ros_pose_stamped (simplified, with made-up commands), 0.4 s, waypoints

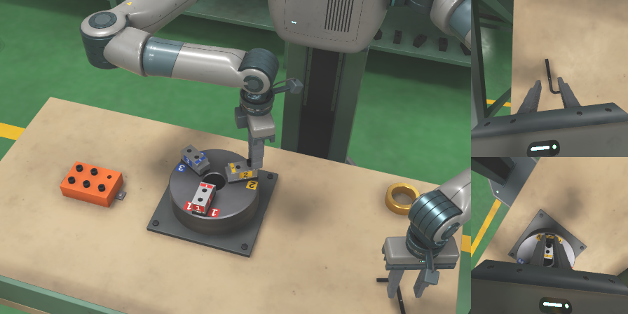R 500 -59 134, -1 0 -100, 87 50 -1, 18. L 680 316 44, 0 0 -100, 32 -95 0, 44. Base. Camera 1361 173 1137, -63 -21 -75, -30 95 -1
right_pose: {position: {x: 0.4996, y: -0.0585, z: 0.1341}, orientation: {x: -0.501, y: -0.865, z: 0.004, w: 0.001}}
right_gripper: {position: 0.0185}
left_pose: {position: {x: 0.6796, y: 0.3155, z: 0.0443}, orientation: {x: -0.987, y: -0.160, z: 0.001, w: 0.001}}
left_gripper: {position: 0.0439}
base: {forward: 0.0000, left: 0.0000, turn_left: 0.000}

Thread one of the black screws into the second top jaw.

right_pose: {position: {x: 0.5168, y: -0.0772, z: 0.1335}, orientation: {x: -0.499, y: -0.866, z: 0.001, w: -0.001}}
left_pose: {position: {x: 0.6792, y: 0.3165, z: 0.0446}, orientation: {x: -0.987, y: -0.160, z: -0.001, w: 0.002}}
base: {forward: 0.0006, left: 0.0008, turn_left: 0.002}
